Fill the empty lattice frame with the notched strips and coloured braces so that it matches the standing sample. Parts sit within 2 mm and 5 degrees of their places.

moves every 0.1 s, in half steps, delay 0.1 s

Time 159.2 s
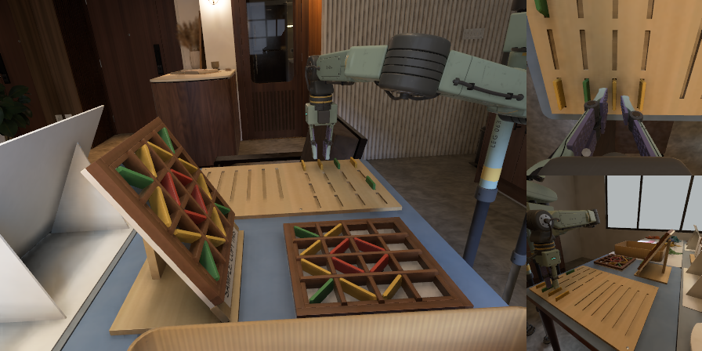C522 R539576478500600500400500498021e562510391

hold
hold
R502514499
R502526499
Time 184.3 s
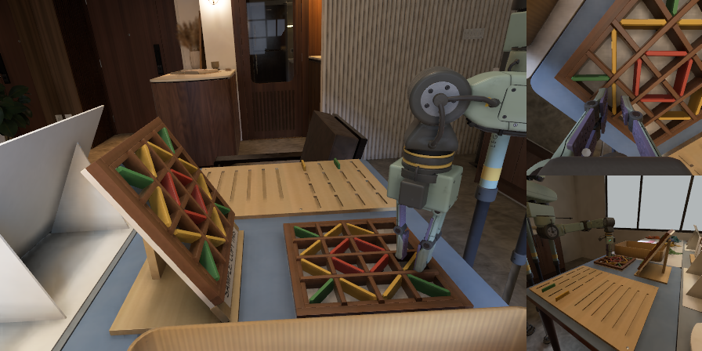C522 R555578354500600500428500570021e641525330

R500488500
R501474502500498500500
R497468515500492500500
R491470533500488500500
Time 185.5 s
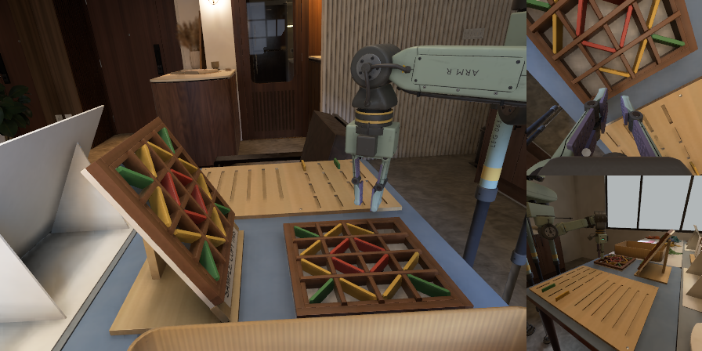C522 R546571391500600500413500550021e619516335

R474500607500484500500
R474500607501484502500
R476500606503484501500
R475500609503484501500
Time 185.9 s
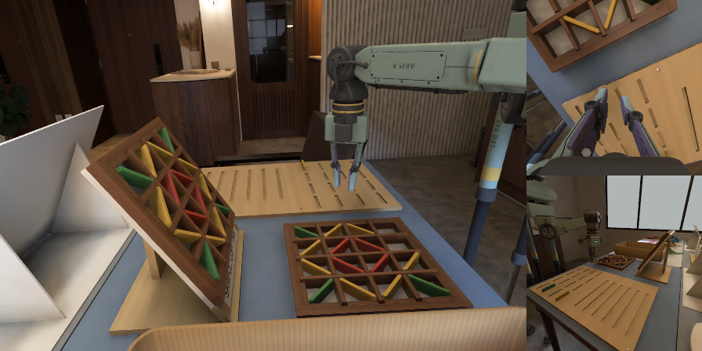C522 R541571415500600500408500539021e600512344

R475500605500484500500
R474500607500484500500
R474500607501484502500
R476500606501484502500
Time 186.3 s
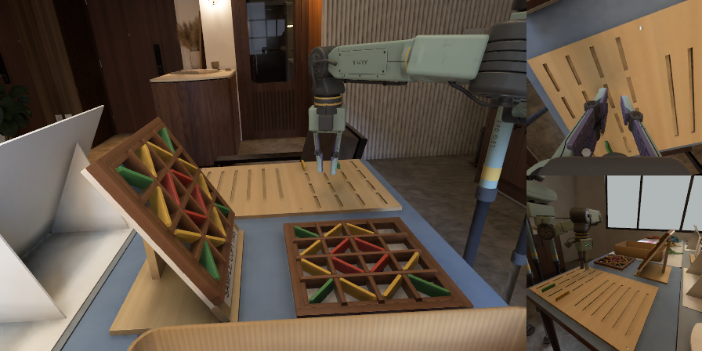C522 R535571439501600500404501528021e583509359

R476498606501484502500
R474500607501484502500
R476504597501484502500
R477508592501484502500
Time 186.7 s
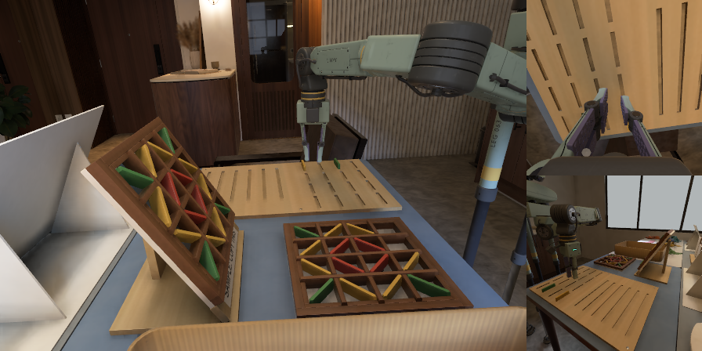C522 R529571464501600500401501514021e567508382

R482514573501484502500
R487518554503484501500
R491520533503484501500
R497520518501486502500
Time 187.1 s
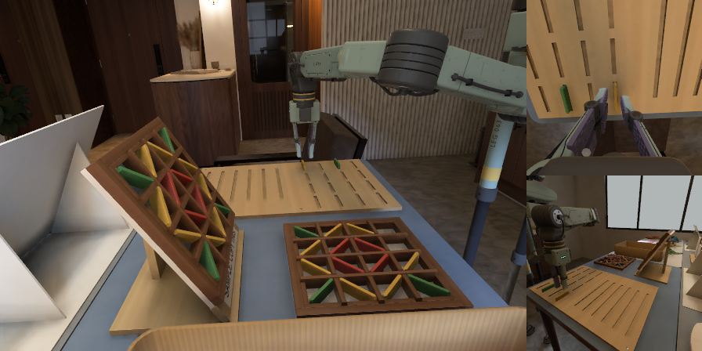C522 R527574476501600500400501504021e562509392

R498516508
R499510503500498500500
hold
hold
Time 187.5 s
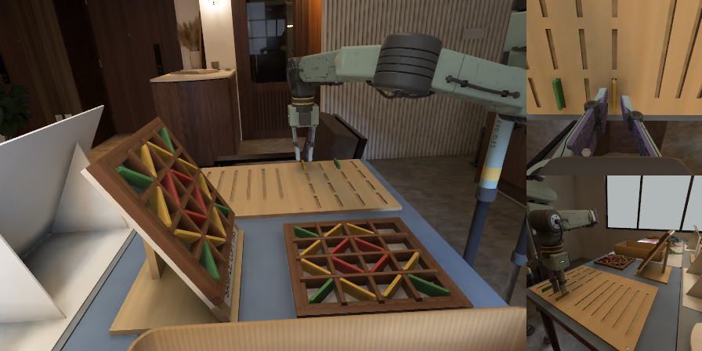C522 R526577478500600500400500498021e561510394

hold
R500514500
R500526500
R502526499
R501518497500500500479
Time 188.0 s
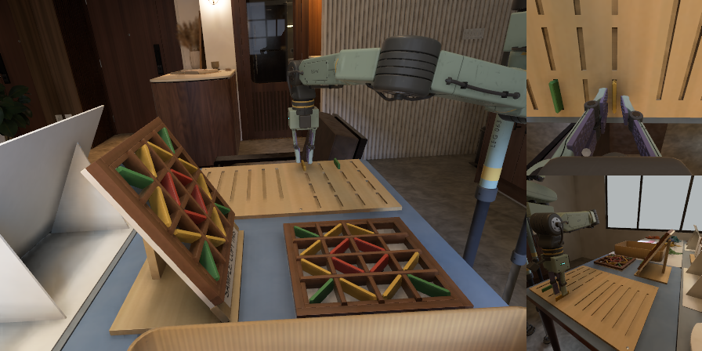C522 R526580478500600500400500498021e561512394

R499510498
hold
hold
R500500500
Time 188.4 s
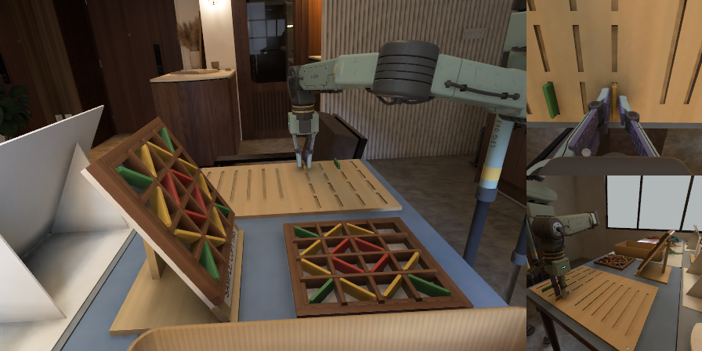C522 R526582477500600500400500498009e561513394

hold
hold
hold
hold
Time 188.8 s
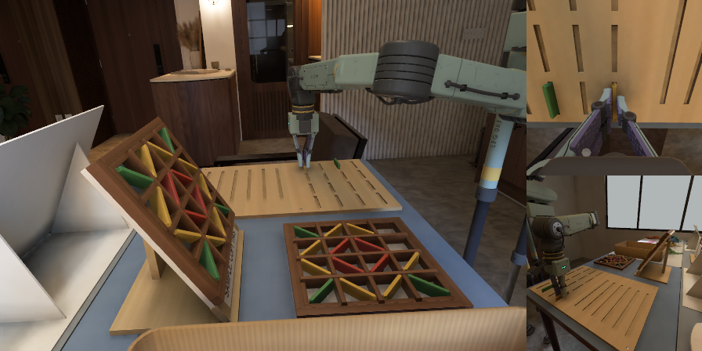C522 R526582477500600500400500498006e561513394

R500476500
R501450497500498500500
R505440485500492500500
R509448467500486500500
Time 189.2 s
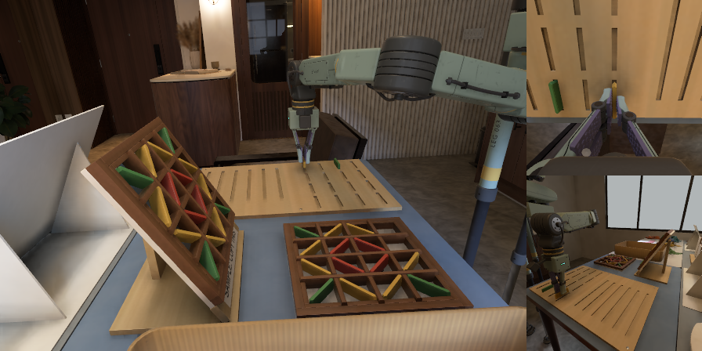C522 R526577477500600500400500498006e561510394

R515464443500484500500
R521476421500484500500
R525488404499482498500
R526496397499482498500
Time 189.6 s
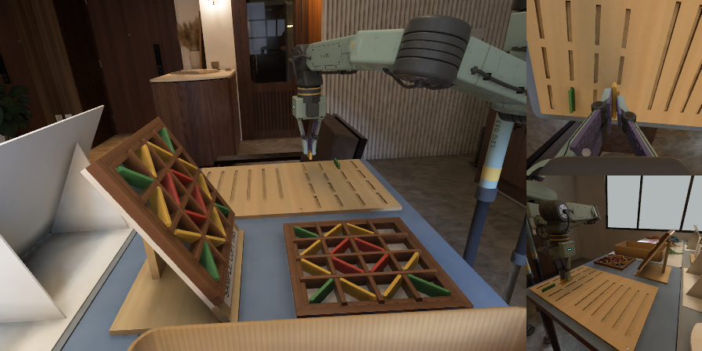C522 R529568466499600501401499487006e567505383

R526502393499482498500
R527502394499482498500
R528500393499482498500
R527500392499484498500
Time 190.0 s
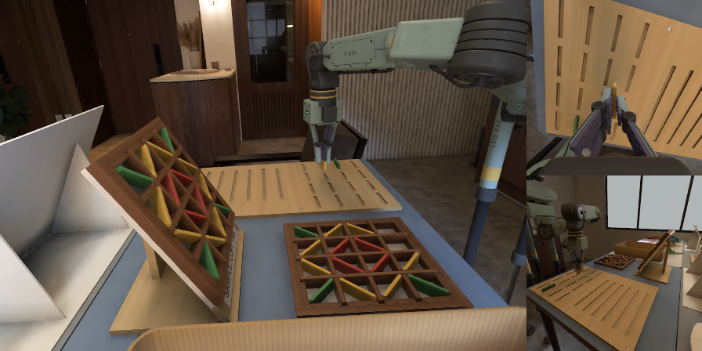C522 R535568443499600501404500473006e580503364

R527500392499484498500
R527502394499482498500
R527500392500482500500
R527500394500482500500
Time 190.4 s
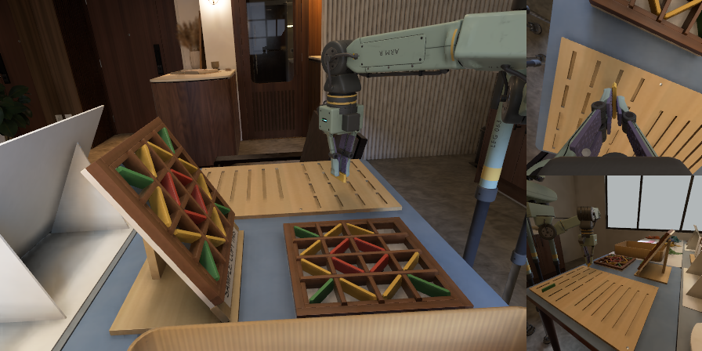C522 R541568420500600501408500461006e597503349

R528500396499482498500
R527500394499484498500
R527500392499482498500
R527502394497482499500
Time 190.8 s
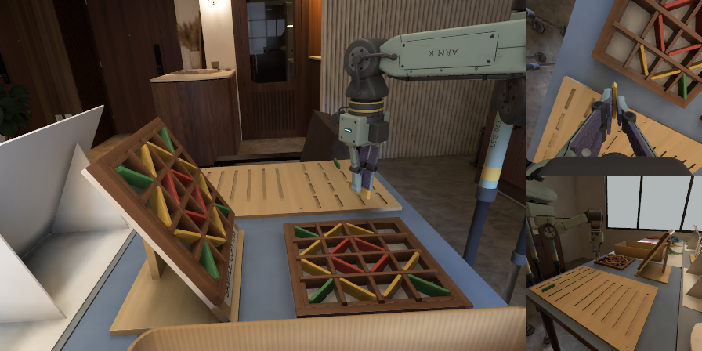C522 R547568397500600501414500449006e617505339

R524504403497484499500
R523508413500484500500
R518512427500482500500
R513516444500482500500
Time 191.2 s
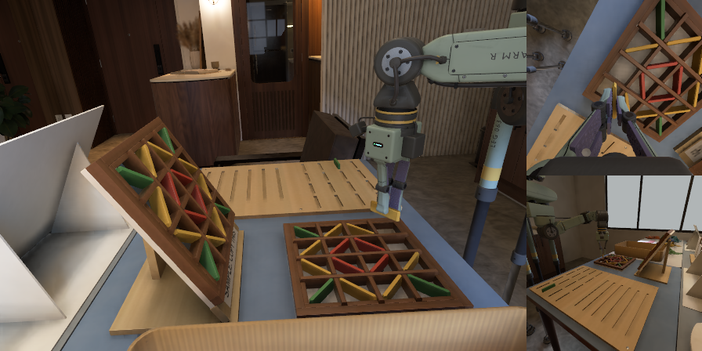C522 R552569376500600501421500439006e633507334

R509518467497482499500
R505518481497484499500
R502514492
R499512498
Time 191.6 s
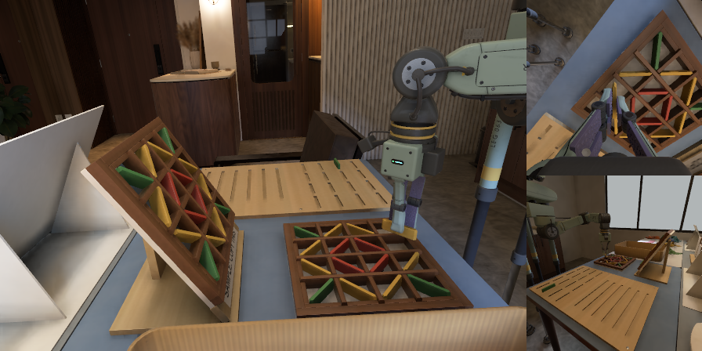C522 R555572367500600500430500429006e638508333

R500508500
R500504500
hold
hold
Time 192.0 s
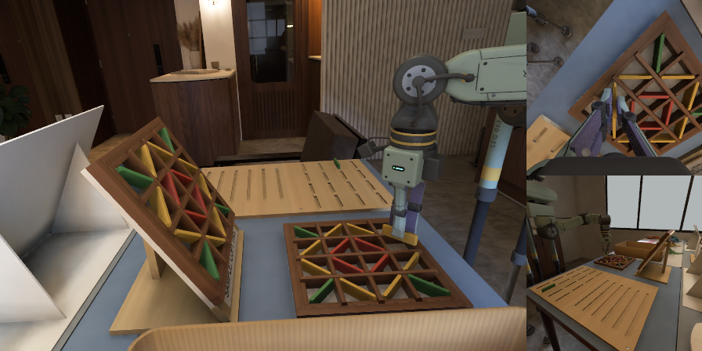C522 R555574367500600500430500428006e638509333

R501502502500498500500
R501506502
R500508500
R498510501
R498512501
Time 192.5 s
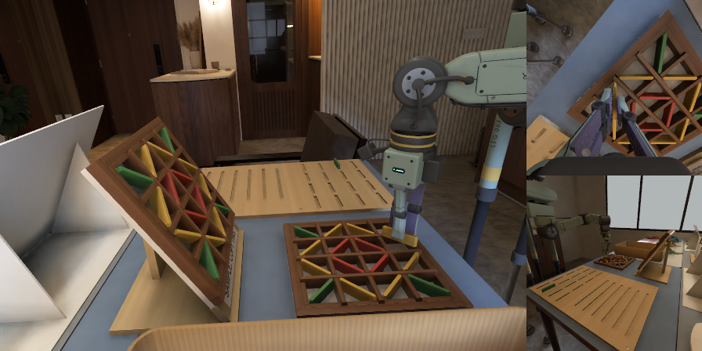C522 R555576367500600500431500428006e638510333

R500514500
R500512500
R500508500
hold
